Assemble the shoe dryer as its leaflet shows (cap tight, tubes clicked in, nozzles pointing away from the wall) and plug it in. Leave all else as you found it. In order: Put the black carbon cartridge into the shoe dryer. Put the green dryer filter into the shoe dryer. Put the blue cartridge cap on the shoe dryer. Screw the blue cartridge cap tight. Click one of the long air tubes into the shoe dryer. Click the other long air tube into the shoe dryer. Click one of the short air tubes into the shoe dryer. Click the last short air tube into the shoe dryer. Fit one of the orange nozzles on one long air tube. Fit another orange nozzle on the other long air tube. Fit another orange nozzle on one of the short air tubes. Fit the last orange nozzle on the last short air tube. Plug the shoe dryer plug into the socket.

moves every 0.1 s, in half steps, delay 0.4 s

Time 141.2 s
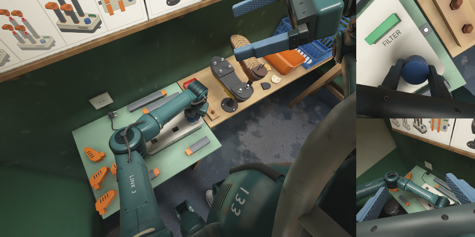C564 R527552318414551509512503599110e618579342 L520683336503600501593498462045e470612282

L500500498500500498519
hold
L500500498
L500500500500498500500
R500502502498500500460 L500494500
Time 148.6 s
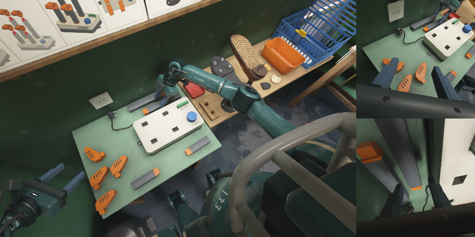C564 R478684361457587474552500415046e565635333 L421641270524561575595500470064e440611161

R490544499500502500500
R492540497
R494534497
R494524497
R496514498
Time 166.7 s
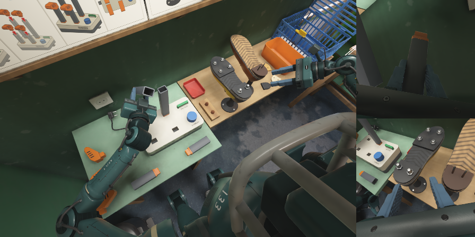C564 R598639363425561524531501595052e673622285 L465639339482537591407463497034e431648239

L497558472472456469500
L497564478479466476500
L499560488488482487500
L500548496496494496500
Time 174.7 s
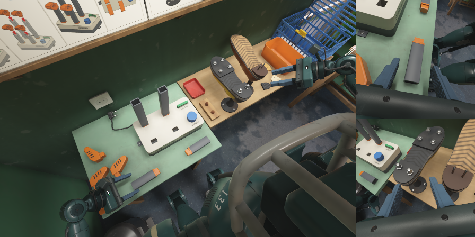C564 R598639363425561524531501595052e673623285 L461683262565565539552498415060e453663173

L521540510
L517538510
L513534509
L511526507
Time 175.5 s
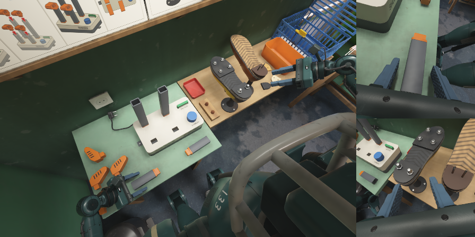C564 R598639363425561524531501595052e673623285 L467695265565565539552499414060e457667174

L500500500500500500460
hold
hold
hold
hold
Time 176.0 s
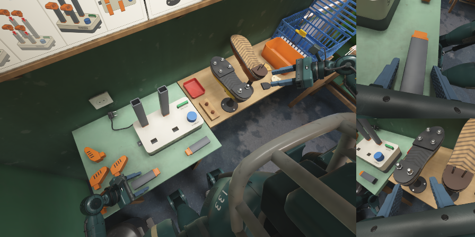C564 R598639363425561524531501595052e673623285 L468697266565565539552499414060e457668174

hold
hold
hold
L500476500
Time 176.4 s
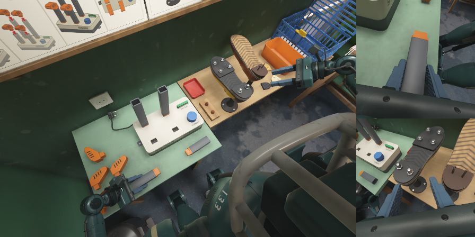C564 R598639363425561524531501595052e673623285 L468697266565565539552499414035e457668174

L500450502
L503432506502504504500
L508426513503510512500
L522432532507522527500
L536446550511534543500
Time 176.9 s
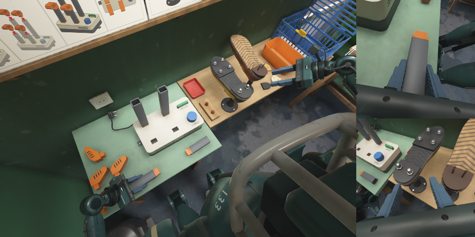C564 R598639363425561524531501595052e673623285 L468695266565565539552499415034e457667174

L541458558514538551500e431482597
L539466556514538553500e453500614
L539468556514538551500e471508630
L539468558514538551500e482504641
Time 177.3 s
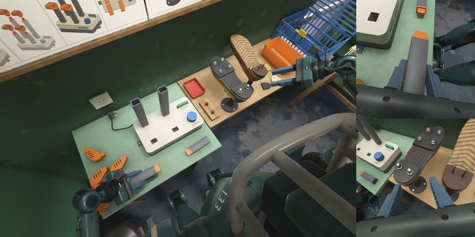C564 R598639363425561524531501595052e673623285 L471680271559573534540510409034e443661184

L537466560514538553500
L540464564514540555500e493470652
L540462566515542557500e491436646
L538462566515542559500e495412635
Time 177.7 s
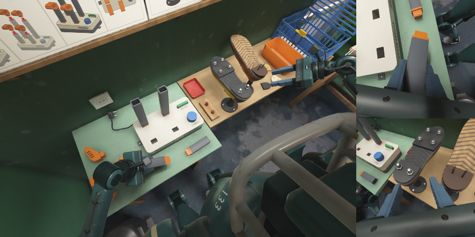C564 R598639363425561524531501595052e673623285 L478673281539588528510527404034e436661204

L538462566515542557500e506398624
L538460568515542557500e515386613
L536460568513540557500e528380601
L538460568513540557500e540378588
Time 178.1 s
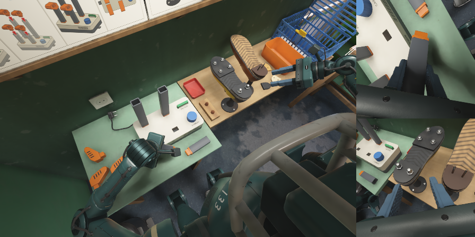C564 R598639363425561524531501595052e673623285 L486666295509595531468532411034e434654237

L533478559512536549500e542396564
L525506543510528537500e535430540
L513526527506518521500e523464522
L505534511e507490507
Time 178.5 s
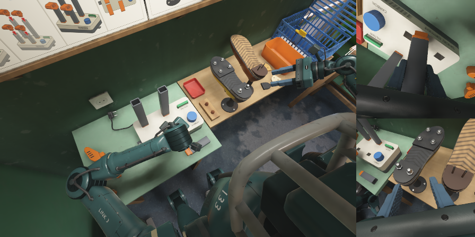C564 R598639363425561524531501595052e673623285 L494658310480589542431518430034e438630263

L500528502500502500500e502502502
L500514498
L500502498500500500500
hold
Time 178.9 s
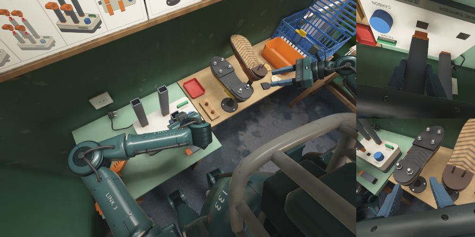C564 R598639363425561524531501595052e673623285 L499658320466577553415499447034e446614273

L500500500
L500502500
L498506502
L496508502
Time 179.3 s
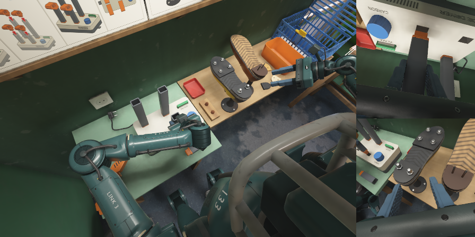C564 R598639363425561524531501595052e673623285 L499661321466577554415499448034e446614273

L496508502
L498508502500498502500
L498508502
L498508500
L498510500
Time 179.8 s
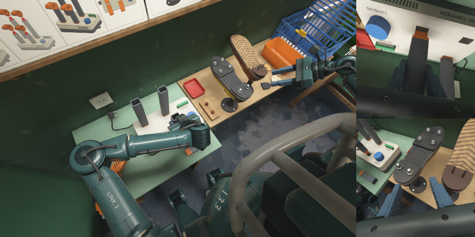C564 R598639363425561524531501595052e673623285 L499663321466577554415499448034e446615273

L500510500
L500510500
L500512498
L500518500498500498500
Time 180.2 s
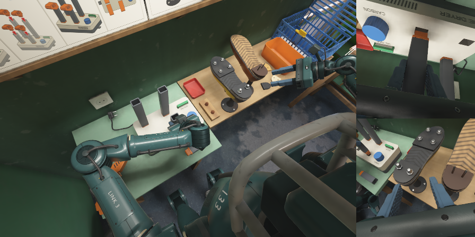C564 R598639363425561524531501595052e673623285 L498665321465577554415498447034e446616273

L500522500
L500528500
L500532500
L498502502498500498500
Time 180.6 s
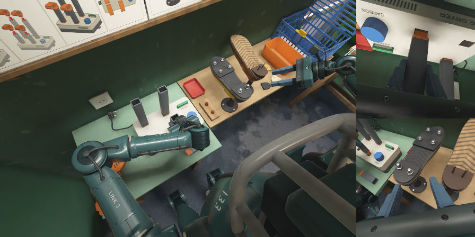C564 R599639363425561524531501595052e673623285 L498665321465576554415499447034e446617273

hold
L498502502496500498500
hold
hold
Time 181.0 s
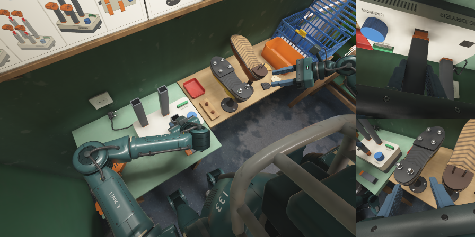C564 R599639362424561524531501595052e673623285 L499665321464575555415499447034e446617273

hold
L500502500498500498500
L502500500496500498500
L502498500
